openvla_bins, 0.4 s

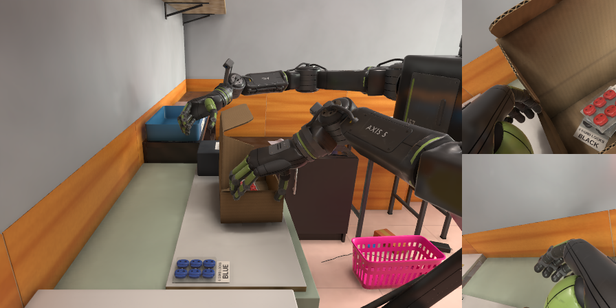R -90 -80 860, 3 77 -64, -100 0 -5, 50, tips 15 14 125, 21 79 125, 4 80 125, -12 80 122, -27 82 110. L 56 78 645, -18 83 52, 98 19 3, 70, tips 15 -4 124, 21 -90 125, 4 -89 125, -13 -90 121, -27 -92 108. Base. Camera 384, 1 -94 -34

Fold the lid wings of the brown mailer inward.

145 128 132 128 126 127 134 128 128 128 128 128 128 128 128 128 128 128 128 128 128 128 128 128 128 128 128 128 185 128 128 128 128 128 128 128 128 128 128 128 128 128 128 128 128 128 128
